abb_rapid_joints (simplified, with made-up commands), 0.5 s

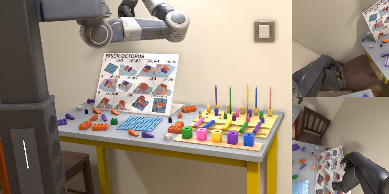R joints 65 91 -49 99 96 -94 -1, 452 -262 419, 3 -5 -100, 81 59 -1, 41, tips 15 8 124, 15 84 125, 6 44 75, -10 40 66, -21 39 60. L joints 91 86 -68 120 86 -76 19, 404 319 312, 0 0 -100, -99 17 0, 14, tips 15 -26 124, 15 -68 126, 6 -44 74, -10 -40 66, -21 -39 60. Torso joints 602. Base. Camera -1321 -552 600, 95 12 -27, 11 -99 -7
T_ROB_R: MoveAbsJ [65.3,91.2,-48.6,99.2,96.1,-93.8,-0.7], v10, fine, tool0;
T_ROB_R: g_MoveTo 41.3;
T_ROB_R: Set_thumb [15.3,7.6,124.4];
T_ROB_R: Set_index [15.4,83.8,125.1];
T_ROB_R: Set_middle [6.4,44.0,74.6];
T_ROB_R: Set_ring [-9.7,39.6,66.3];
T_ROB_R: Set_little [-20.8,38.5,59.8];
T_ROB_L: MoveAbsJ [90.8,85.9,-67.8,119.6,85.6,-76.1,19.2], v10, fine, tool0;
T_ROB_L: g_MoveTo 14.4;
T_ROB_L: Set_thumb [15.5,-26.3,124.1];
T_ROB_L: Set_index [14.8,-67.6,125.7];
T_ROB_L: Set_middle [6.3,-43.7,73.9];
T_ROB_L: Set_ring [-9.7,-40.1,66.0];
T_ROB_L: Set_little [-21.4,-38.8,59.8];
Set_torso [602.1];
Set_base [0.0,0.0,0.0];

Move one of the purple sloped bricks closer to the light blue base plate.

T_ROB_R: MoveAbsJ [49.9,91.7,-62.2,97.0,81.5,-81.9,5.7], v300, fine, tool0;
T_ROB_R: g_MoveTo 17.6;
T_ROB_R: Set_thumb [15.2,23.0,124.4];
T_ROB_R: Set_index [15.4,68.9,125.2];
T_ROB_R: Set_middle [6.4,44.0,74.5];
T_ROB_R: Set_ring [-9.7,39.7,66.9];
T_ROB_R: Set_little [-20.5,38.5,59.6];
T_ROB_L: MoveAbsJ [90.8,86.0,-67.6,119.6,85.9,-76.2,19.1], v10, fine, tool0;
T_ROB_L: g_MoveTo 14.5;
T_ROB_L: Set_thumb [15.3,-26.5,124.2];
T_ROB_L: Set_index [14.7,-67.2,125.7];
T_ROB_L: Set_middle [6.1,-43.9,73.7];
T_ROB_L: Set_ring [-9.8,-40.5,65.2];
T_ROB_L: Set_little [-21.2,-38.8,59.8];
Set_torso [601.0];
